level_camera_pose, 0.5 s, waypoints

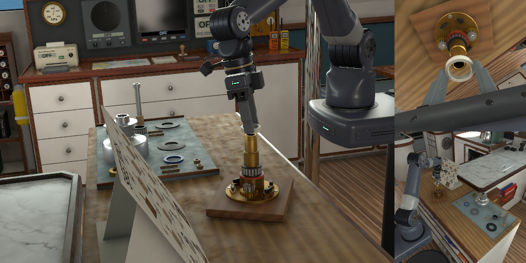R 101 322 1052, 17 98 -5, 29 0 96, 43. Base. Camera 1368, -2 30 95, 100 6 0
R525581513517598495529500596043 B500500500

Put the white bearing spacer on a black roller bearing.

R525587513517598495529500596037
